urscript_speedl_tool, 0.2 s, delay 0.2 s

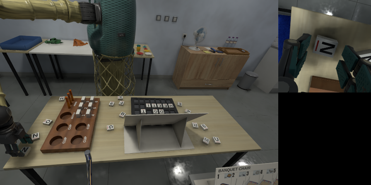R -532 656 358, 0 100 0, -5 0 100, 58. Base. Camera 705, 5 59 80, 100 -9 0

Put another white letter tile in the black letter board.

speedl(in_tool([0.001, 0.005, 0.029, 0.00, 0.00, 0.00]), a=5)
rq_move(122)
set_base([0.000, 0.000, 0.00])
